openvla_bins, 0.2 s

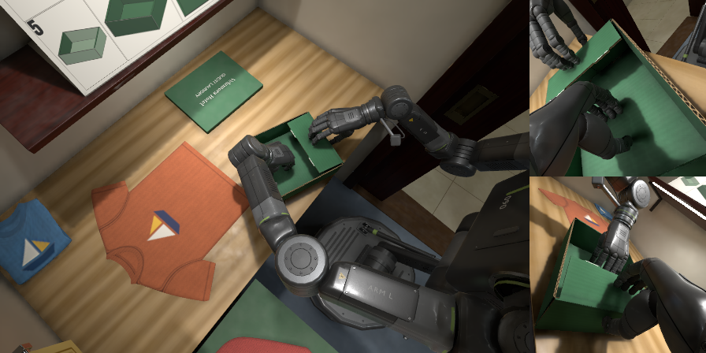R 178 -107 881, -41 38 83, -90 0 -44, 52, tips 15 14 124, 21 80 125, 4 82 125, -12 81 122, -28 84 110. L 43 -20 910, -6 35 94, -88 43 -22, 37, tips 16 -21 125, 21 -73 126, 4 -72 126, -13 -73 122, -27 -75 109. Base. Camera 857, 6 -35 -93

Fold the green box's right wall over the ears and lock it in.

127 128 130 130 133 121 137 128 123 128 128 131 128 128 128 128 128 128 128 128 128 128 128 128 128 128 128 128 92 128 128 128 128 128 128 128 128 128 128 128 128 128 128 128 128 128 128
